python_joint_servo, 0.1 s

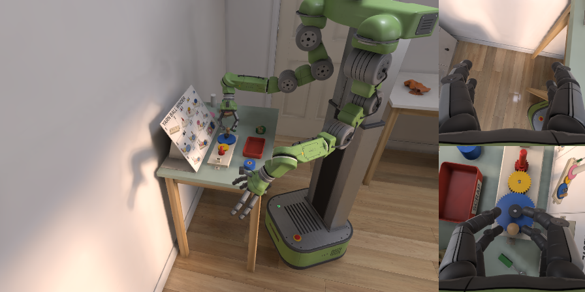R joints 28 -31 80 44 73 -120 36, 454 -247 85, 18 50 -85, 94 -34 0, 33, tips 19 -24 147, 18 25 146, -18 24 146, -18 -24 146. L joints 22 -22 65 60 51 -90 74, 578 288 124, 56 -21 -80, -34 -94 0, 126, tips 18 74 147, 18 -74 147, -18 -74 147, -18 74 147. Torso joints 739. Base. Camera 811 953 902, -20 -78 -60, -96 27 -3
right.servo_j([0.491, -0.543, 1.404, 0.763, 1.269, -2.086, 0.620])
right.gripper.move(0.033)
right.move_thumb(0.019, -0.024, 0.147)
right.move_index(0.018, 0.025, 0.146)
right.move_middle(-0.018, 0.024, 0.146)
right.move_ring(-0.018, -0.024, 0.146)
left.servo_j([0.381, -0.389, 1.142, 1.051, 0.891, -1.573, 1.299])
left.gripper.move(0.126)
left.move_thumb(0.018, 0.074, 0.147)
left.move_index(0.018, -0.074, 0.147)
left.move_middle(-0.018, -0.074, 0.147)
left.move_ring(-0.018, 0.074, 0.147)
torso.move(0.739)
base.move(0.000, 0.000, 0.000)

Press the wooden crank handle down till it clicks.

right.servo_j([0.489, -0.535, 1.397, 0.759, 1.266, -2.081, 0.618])
right.gripper.move(0.023)
right.move_thumb(0.019, -0.019, 0.147)
right.move_index(0.018, 0.017, 0.146)
right.move_middle(-0.018, 0.017, 0.146)
right.move_ring(-0.018, -0.019, 0.146)
left.move_middle(-0.018, -0.073, 0.147)
